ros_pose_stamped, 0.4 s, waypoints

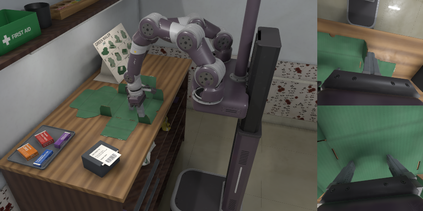R 490 -34 15, 0 0 -100, 1 100 0, 93. L 383 136 79, -17 1 -98, 2 100 0, 0. Base. Camera -23 1165 908, 24 -78 -57, -96 -29 -1
right_pose: {position: {x: 0.4903, y: -0.0345, z: 0.0149}, orientation: {x: 0.006, y: 1.000, z: 0.000, w: 0.000}}
right_gripper: {position: 0.0934}
left_pose: {position: {x: 0.3835, y: 0.1362, z: 0.0789}, orientation: {x: -0.008, y: -0.996, z: -0.003, w: 0.087}}
left_gripper: {position: 0.0000}
base: {forward: 0.0000, left: 0.0000, turn_left: 0.000}

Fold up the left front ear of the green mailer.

right_pose: {position: {x: 0.4887, y: -0.0351, z: 0.0081}, orientation: {x: 0.007, y: 1.000, z: -0.004, w: -0.002}}
right_gripper: {position: 0.0940}
left_pose: {position: {x: 0.3832, y: 0.0950, z: 0.0680}, orientation: {x: -0.008, y: -0.996, z: 0.000, w: 0.088}}
base: {forward: 0.0001, left: -0.0001, turn_left: 0.000}
